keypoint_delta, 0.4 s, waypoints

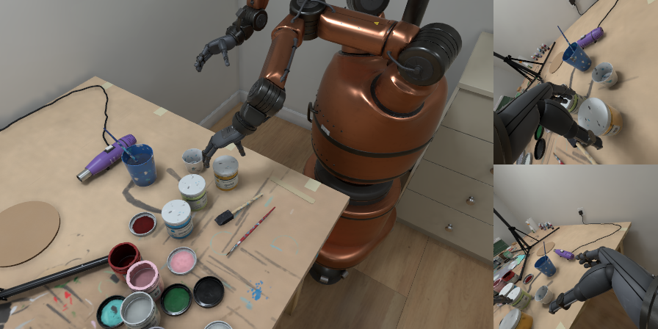R -107 569 944, -13 35 -93, -96 18 20, 81, tips 13 -10 103, 18 89 104, 3 90 105, -11 90 102. L -61 671 649, 0 100 1, 98 0 22, 81, tips 13 11 103, 17 -89 104, 3 -90 105, -11 -90 102. Camera 784, 0 74 68, 100 0 0

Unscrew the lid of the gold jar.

R500500500 L497535504499501501499499501t500499500i499500500m500500499r500500500
